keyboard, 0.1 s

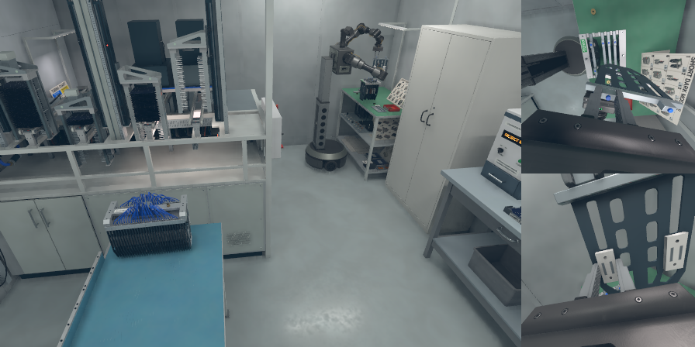R 1386 856 3935, 22 -1 98, 98 0 -22, 28. L 1389 727 3944, 0 100 0, 98 0 -21, 23. Base. Camera 1252, 0 51 86, 100 1 0

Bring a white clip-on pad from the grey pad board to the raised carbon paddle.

R> d1 z34 L> x23
